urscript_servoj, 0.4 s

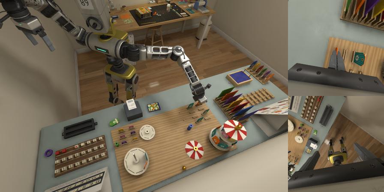R joints 153 2 -127 48 -25 115 -141, 398 -67 565, 0 0 -100, 0 -100 0, 110. L joints 96 123 -113 75 -114 73 96, 12 758 74, -30 29 -91, 70 71 0, 1. Torso joints 471. Base. Camera 682 620 921, -51 -27 -82, -44 90 -2
servoj([2.6782, 0.0422, -2.2132, 0.8370, -0.4322, 2.0036, -2.4660]) # right
rq_move(0) # right
servoj([1.6692, 2.1481, -1.9681, 1.3102, -1.9951, 1.2685, 1.6680]) # left
rq_move(253) # left
set_torso([0.471])
set_base([0.000, 0.000, 0.0000])

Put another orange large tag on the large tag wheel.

servoj([2.6754, 0.0353, -2.2130, 0.8182, -0.4328, 2.0149, -2.4699]) # right
servoj([1.6505, 2.1631, -1.8988, 1.3320, -1.9990, 1.3185, 1.6487]) # left
rq_move(255) # left
set_torso([0.469])
